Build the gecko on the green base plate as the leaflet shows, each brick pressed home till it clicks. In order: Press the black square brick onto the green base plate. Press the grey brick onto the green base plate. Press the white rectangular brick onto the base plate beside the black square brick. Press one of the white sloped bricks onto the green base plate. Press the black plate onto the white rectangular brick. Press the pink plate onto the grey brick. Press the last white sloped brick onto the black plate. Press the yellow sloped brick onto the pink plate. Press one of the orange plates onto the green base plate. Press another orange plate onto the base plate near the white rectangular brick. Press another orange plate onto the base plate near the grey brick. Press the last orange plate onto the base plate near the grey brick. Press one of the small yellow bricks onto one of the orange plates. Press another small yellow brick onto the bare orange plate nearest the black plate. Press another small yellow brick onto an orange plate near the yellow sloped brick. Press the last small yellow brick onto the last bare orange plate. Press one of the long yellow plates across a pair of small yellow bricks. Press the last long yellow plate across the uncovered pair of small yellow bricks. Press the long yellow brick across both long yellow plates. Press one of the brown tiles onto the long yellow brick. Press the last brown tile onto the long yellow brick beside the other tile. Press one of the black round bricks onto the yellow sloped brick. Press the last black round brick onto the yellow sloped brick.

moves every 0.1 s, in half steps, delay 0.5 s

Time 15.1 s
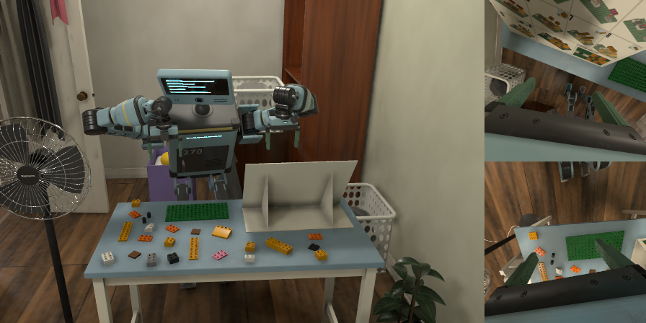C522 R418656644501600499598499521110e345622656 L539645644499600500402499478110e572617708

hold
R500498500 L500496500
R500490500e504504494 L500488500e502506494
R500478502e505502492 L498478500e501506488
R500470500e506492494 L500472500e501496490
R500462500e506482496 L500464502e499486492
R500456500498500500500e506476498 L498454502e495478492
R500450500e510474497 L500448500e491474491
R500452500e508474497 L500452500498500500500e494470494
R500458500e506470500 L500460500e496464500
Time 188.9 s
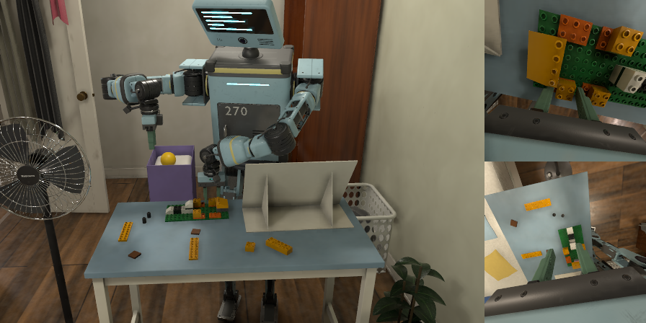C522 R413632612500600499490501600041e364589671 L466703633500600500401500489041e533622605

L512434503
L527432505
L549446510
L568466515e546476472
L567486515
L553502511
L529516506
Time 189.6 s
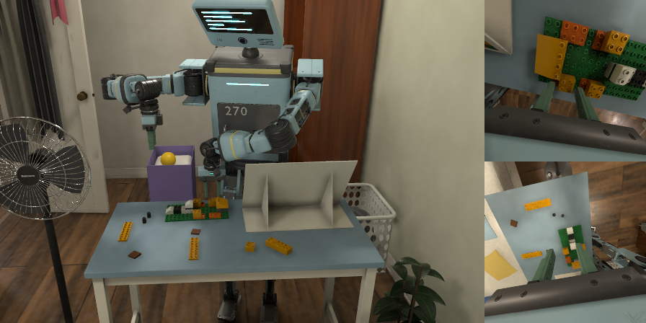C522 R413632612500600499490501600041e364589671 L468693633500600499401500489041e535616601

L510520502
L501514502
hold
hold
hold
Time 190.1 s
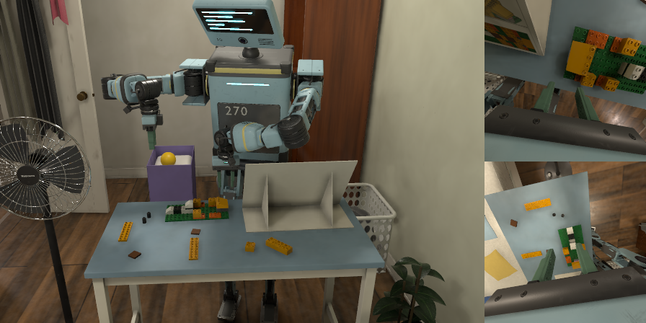C522 R413632612500600499490501600041e364589671 L483687636500600499401499489041e545613596

B500499499
B499496494
B499492487
B498488480
B497483473
B496479467
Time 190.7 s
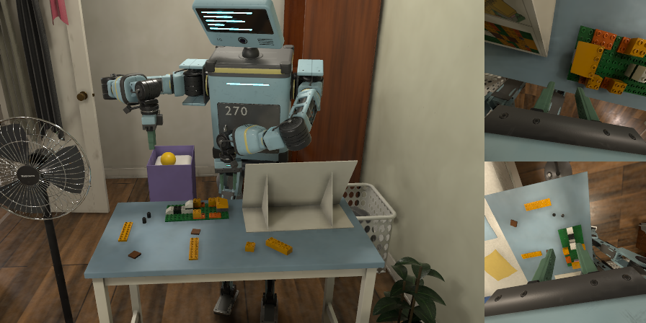C522 R413632612500600499490501600041e363589671 L483689637500600500401500489041e545614596

B496476462
B495473457
B494470451
B493468447
B493466444
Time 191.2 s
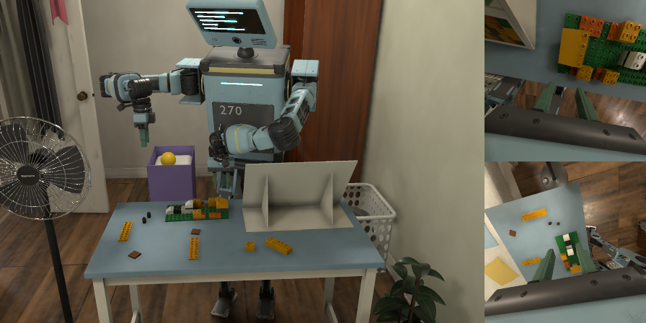C522 R400632622500600499498501600041e356589685 L472689641500600500400500498041e531614596

B493464442
B492463440
B492462439
B492462439
B492463440
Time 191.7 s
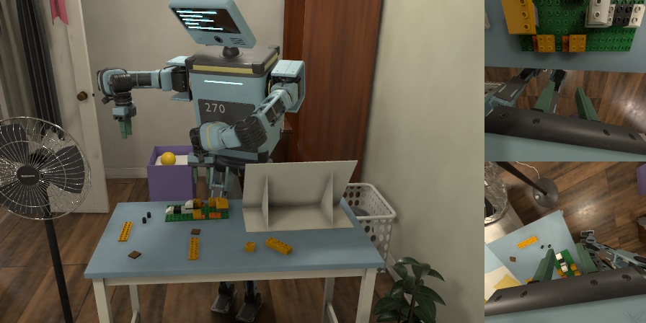C522 R374632650500600499517501599041e343589720 L449689655500600500401500516041e498614600

B492463440
B493465442
B494467445
B494469449
B494471454
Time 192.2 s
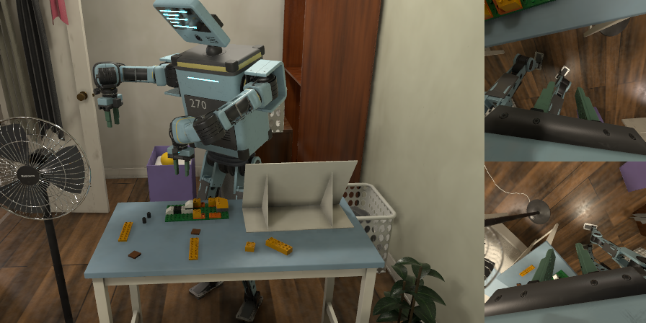C522 R350633689500600499539501592041e336589765 L424689678500600500408500538041e460614613

B495474458
B496477463
B497481469
B497485475
B498489482
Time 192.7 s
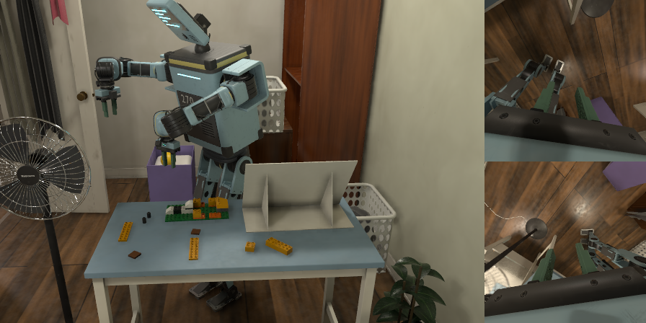C522 R338633724500600499555501583041e337589798 L409689699500600500416500554041e434614627

B499493489
hold
hold
hold
hold
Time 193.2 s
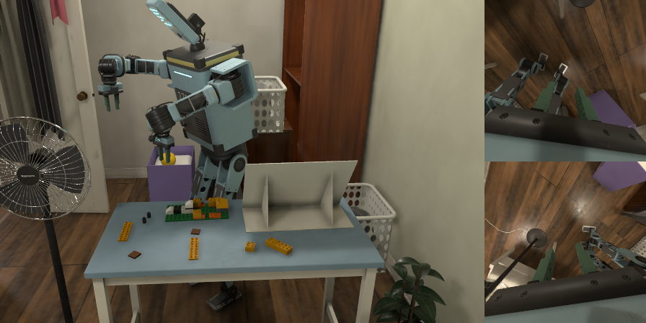C522 R334633750500600499565501576041e343589826 L401689716500600500424500564041e415614643

hold
hold
hold
hold
E508499
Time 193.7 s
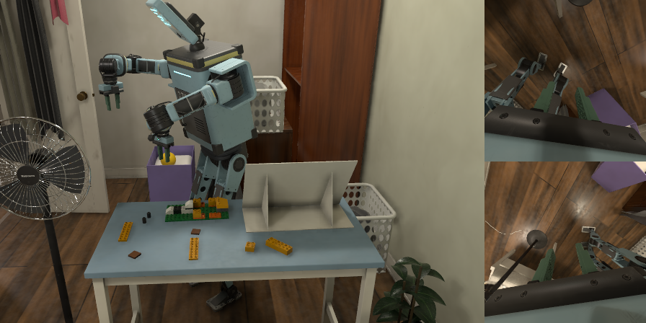C522 R334632751499600499566501575041e343589827 L400689716500600500424500565041e414614644

E530497
E563494
E596490
E621487
E631486
E626487
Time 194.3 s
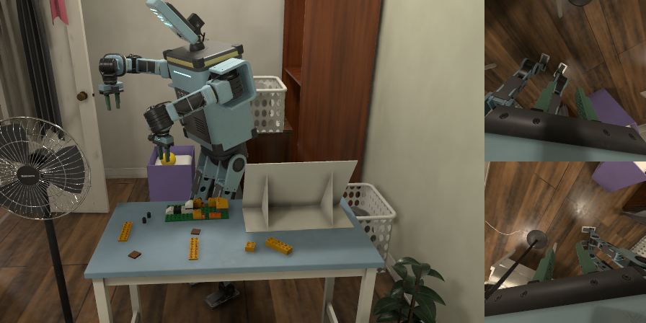C522 R334632751499600499566501575041e343589827 L400689717500600500424500565041e414614644

E604489
E571493
hold
hold
hold
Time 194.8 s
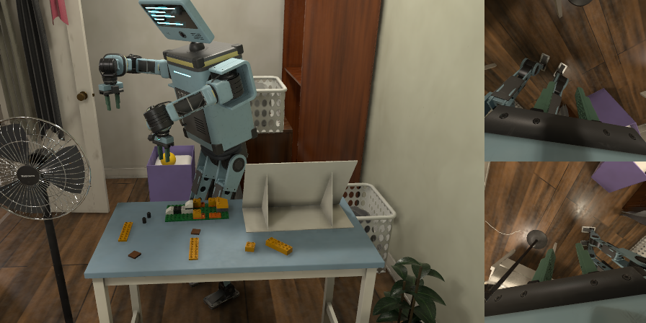C522 R334632751499600499566501575041e343589827 L400689717500600500424500565041e414614644

hold
hold
hold
L501496497
L507480480
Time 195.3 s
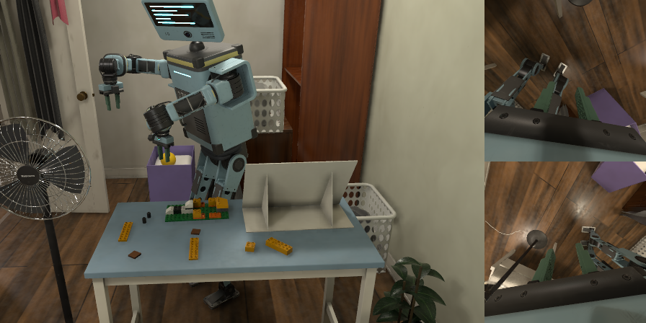C522 R334632751499600499566501575041e343589827 L400689717500600500424500565041e414614644

L518464459
L531466430500498500500
L540476410500496500511e546470414
L542486398500494500500e561470408
L544490397499494498500e573472410
L544492397499492498500e583472415
L546494397499492498500e593472417
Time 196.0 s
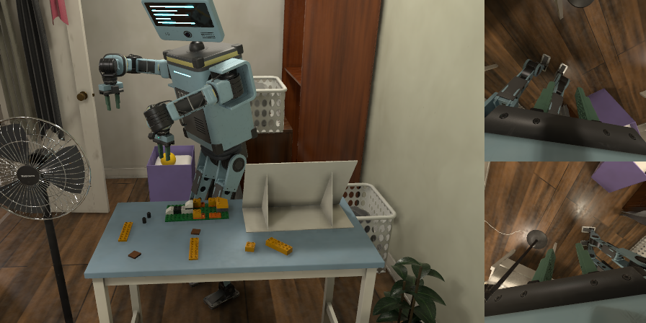C522 R334632751499600499566501575041e343589827 L403684711499600500424499565041e417610635

L544494397500492500500e602470425
L544492397500492500500e610468434
L544492397499492498500e619466441
L545494399499492498500e624468455
L545492399500492500500e628468466
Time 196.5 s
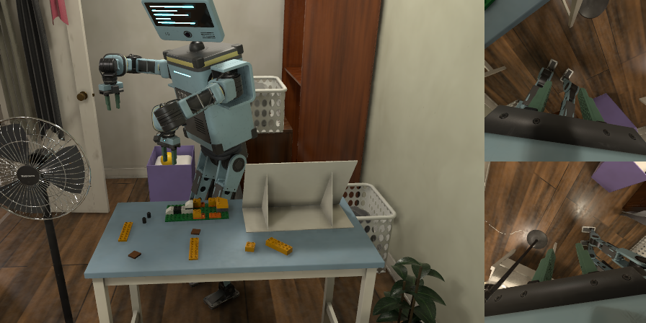C522 R334632751499600499566501575041e343589827 L415681683499600500420500560052e438602611

L545492399500492500500e630472476
L546494397497490499500e629478489
L543492395497490499500
L542492396500492500500e625496512
L546496397500492500500
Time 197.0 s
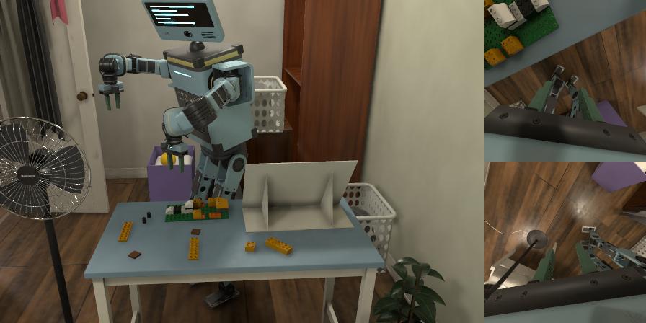C522 R334632751499600499566501575041e343589827 L427678656499600500416499554052e471594596

L546494397499492498500
L543490395497492499500
L544492397498492501500
L542492398500492500500
L544492397499492498500
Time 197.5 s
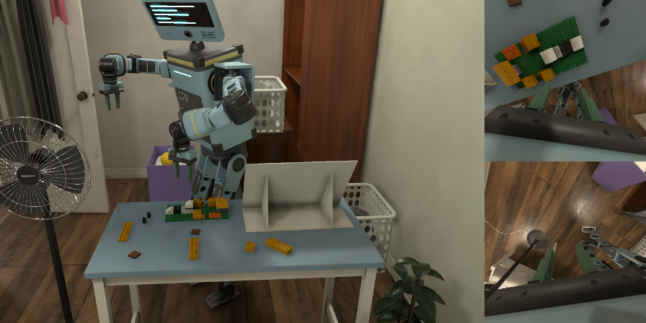C522 R334633751499600499566501575041e343589827 L438677631499600500412499548052e499590596

L544492397499492498500
L544494397498492501500
L544494397498492501500
L544492397499492498500
L544492397499492498500
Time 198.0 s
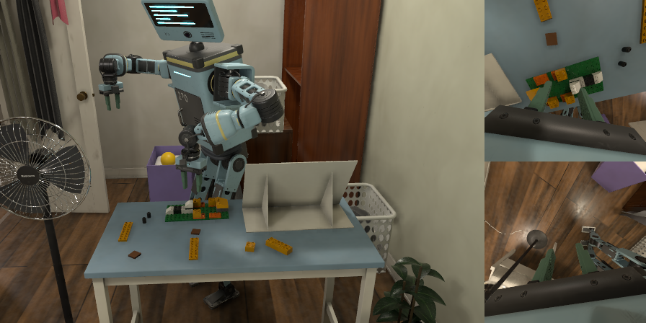C522 R334632751499600499566501575041e343589827 L451674600499600500408499540052e524591604

L547496399498492501500
L552502401498492501500
L563512414499492498500
L574526431499492498500
L585544459498490501500
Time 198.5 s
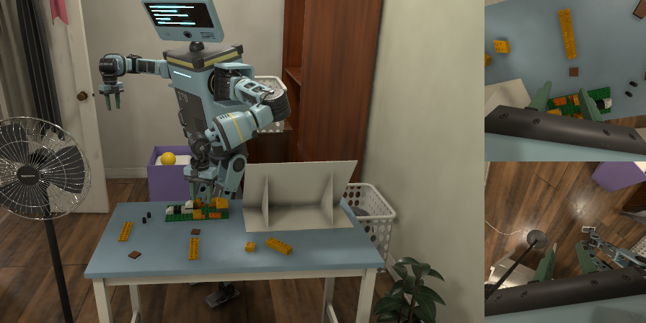C522 R334632751499600499566501575041e343589827 L462672575500600500406500534052e527591606

L589558487498492501500
L589564509499492498500
L584566519499494498500
L572562521
L559556520
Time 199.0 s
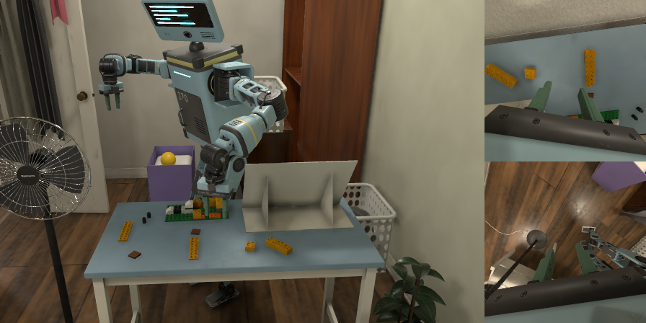C522 R334633751499600499566501575041e343589827 L481676550500600500403500526052e526591605

L535546512
L515534505
L500520500
L500506500
L500500500
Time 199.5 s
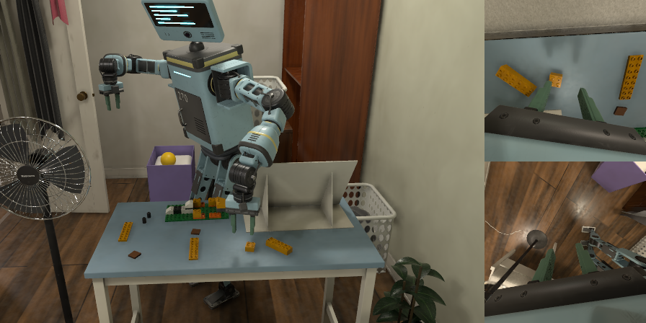C522 R334632751499600499566501575041e343589827 L502693553500600500402500521052e530592608

hold
L500502500
L500510500500496500500
L500520500
L500526500500496500500
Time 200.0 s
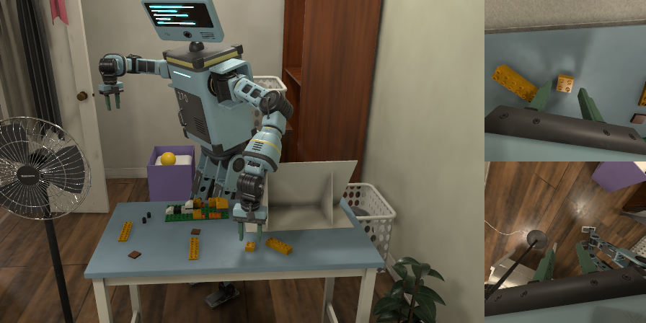C522 R334633751499600499566501575041e343589827 L505699554500600499402500521052e528593607

L500526500
L503520501
L500514500
L500508500501500502500
L500506500
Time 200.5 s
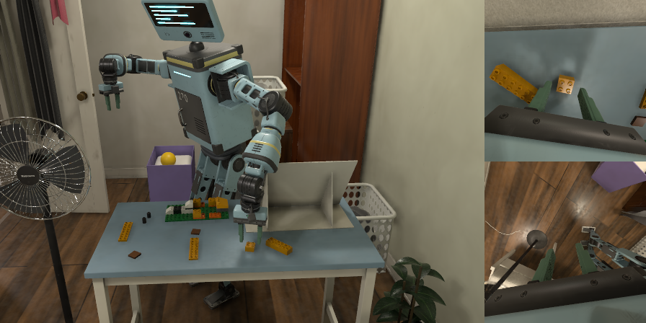C522 R334632751499600499566501575041e343589827 L505702554500600499402500519052e526594606

L500502500
hold
L500500500500500500460
L500500500500500500460
L500500500500500500460
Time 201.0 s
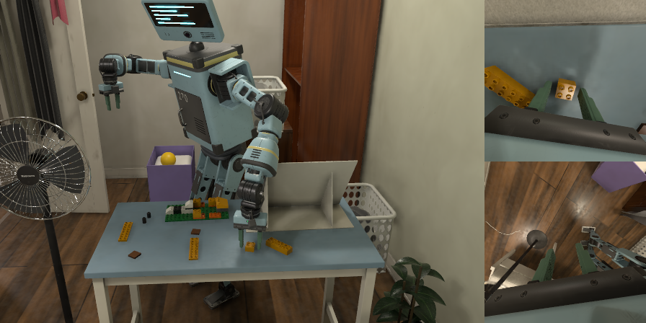C522 R334632751499600499566501575041e343589827 L506706554499600500402499518052e524596604

L500500500500500500466
hold
hold
L495472504500498500500
L485444510500496500500
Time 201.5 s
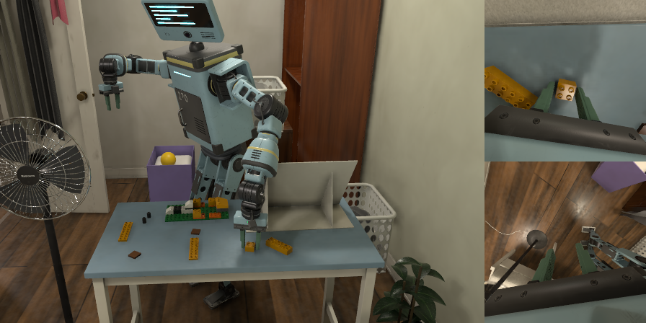C522 R334632751499600499566501575041e343589827 L506706554499600500402499518031e524596604

L464430524500492500500
L445430540500490500500
L435440555500488500500
L433452566502488499500
L436464578502488499500
L441474587502488499500
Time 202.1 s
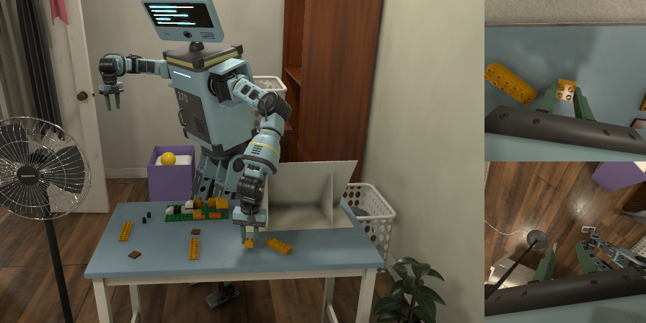C522 R334632751499600499566501575041e343589827 L504700555499600499401499517031e528593607

L446484594500488500500
L446490594501488502500
L449496595503488501500
L451502596502488499500
L452514593500488500500
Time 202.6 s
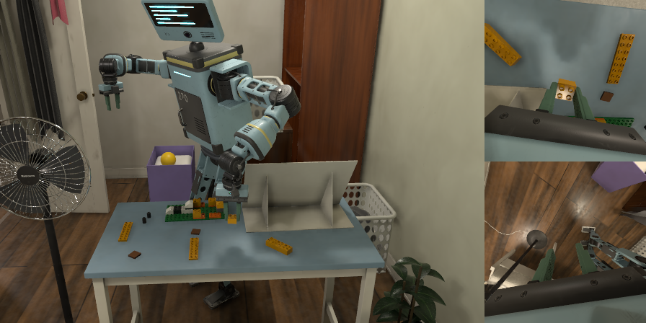C522 R334633751500600499566501575041e343589827 L488685570500600499400500507031e537589613

L457530583500488500500
L472550556503492501500
L488564524503494501500
L498556505
L501538502
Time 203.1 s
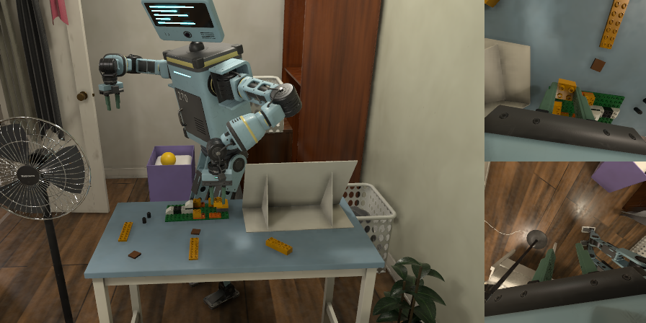C522 R334632751499600499566501575041e343589827 L474683595500600499400500496031e537588613

L500518500
hold
hold
hold
L504502505
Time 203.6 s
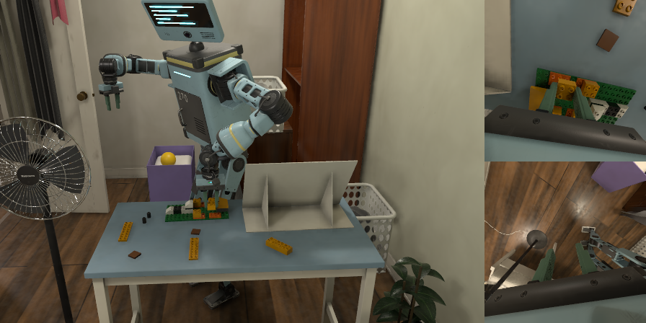C522 R334632751499600499566501575041e343589827 L467697608500600500401500489031e527594606

L508504510
L507508508
L503510503
L500512500
L499512498
L500510500
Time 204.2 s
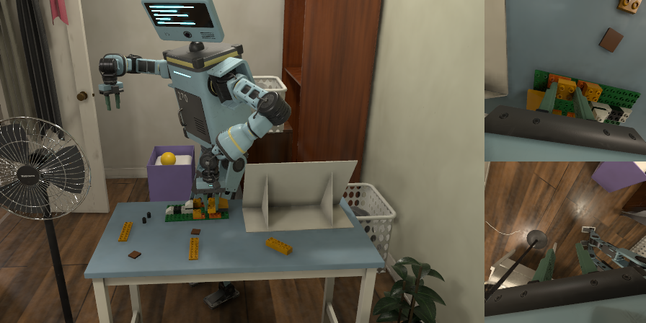C522 R334632751499600499566501575041e343589827 L468698608500600500401500489031e527594606

L500508500
L500506500
L500508500
L500510500
L500512500
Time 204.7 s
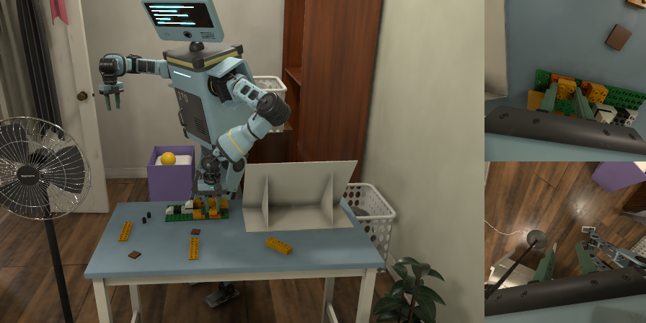C522 R334633751499600499566501575041e343589827 L468701609500600500401500489031e525595605

L500512500
hold
hold
L500512500
L500516500
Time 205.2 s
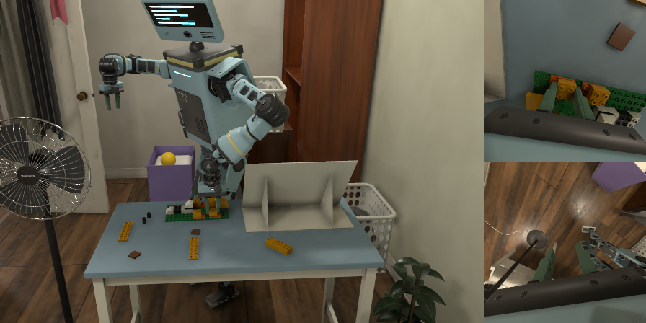C522 R334632751499600499566501575041e343589827 L468703609500600500401500489031e524596605

hold
hold
L500510500
L500502500
hold
hold
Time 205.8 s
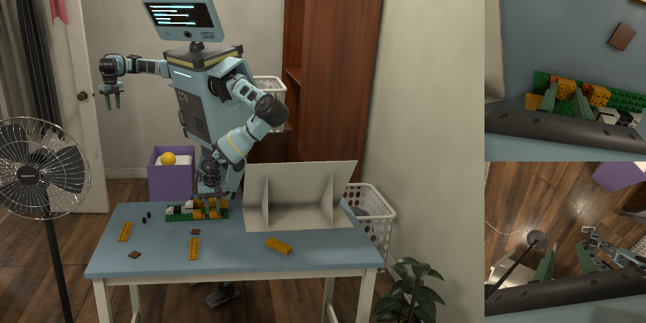C522 R334633751500600499566501575041e343589827 L468703609500600500401500489031e524596605

hold
hold
L500502500500500500510
hold
hold
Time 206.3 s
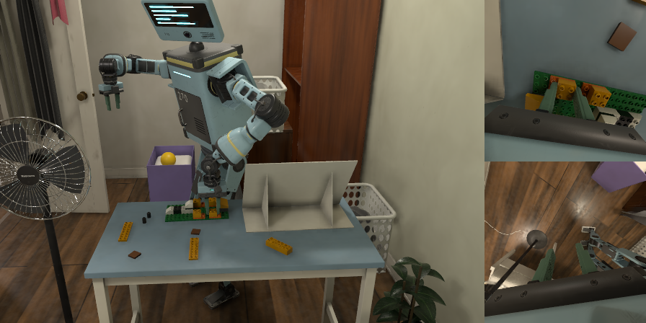C522 R334632751499600499566501575041e343589827 L468703609500600500401500489031e524596605

L500500500
hold
hold
L500472500
L499446496
L497430482500502500500
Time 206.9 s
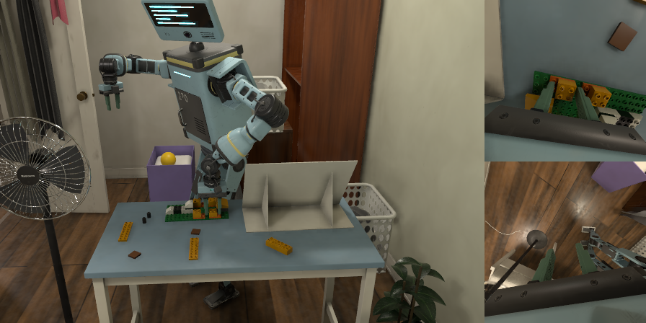C522 R334632751499600499566501575041e343589827 L468703609500600500401500489041e524596605

L495432465500502500511
L486454437500502500500
L481484411
L479504401500502500500
L480510398500504500500
L478510399
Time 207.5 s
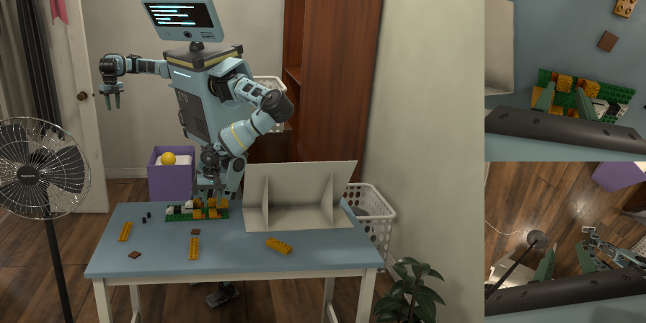C522 R334632751499600499566501575041e343589827 L468690605499600499401499490049e531591608

L479510401499502498500
L481512400497504499500
L481512400
L480516403498502501500e436518479
L483520410e428520479
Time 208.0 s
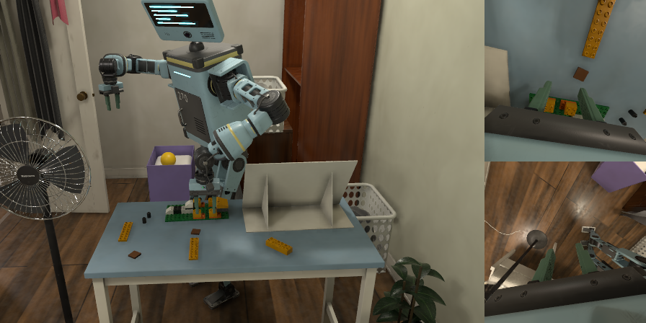C522 R334632751499600499566501575041e343589827 L463689580499600500400499492052e523594604

L484528425498502501500
L490536446
L496536472
L500530489
L501518497
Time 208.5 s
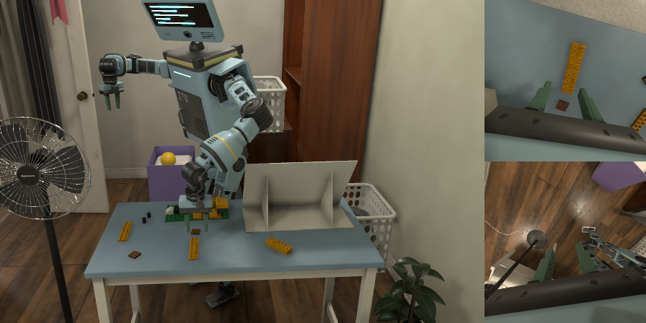C522 R334632751499600499566501575041e343589827 L458693554499600500400499494052e507599598

hold
hold
hold
L500510500500498500500
L500520500500494500500
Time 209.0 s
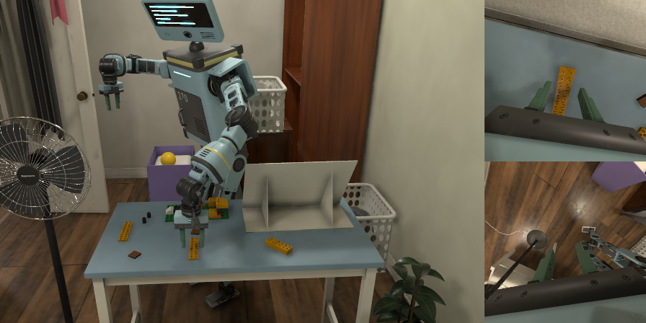C522 R334632751499600499566501575041e343589827 L456701546499600499400499495052e497605597

L500524500
L500522500
L500518500500498500500
L501514502
L502508499
L500504500
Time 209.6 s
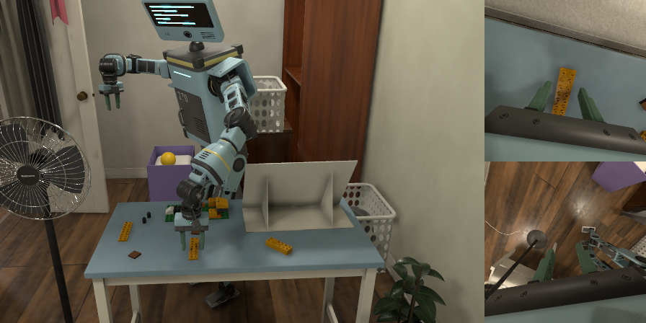C522 R334632751499600499566501575041e343589827 L456704546499600499400499492052e495607597

hold
L500500500500500500460
L500500500500500500460
L500500500500500500460
L500500500500500500465
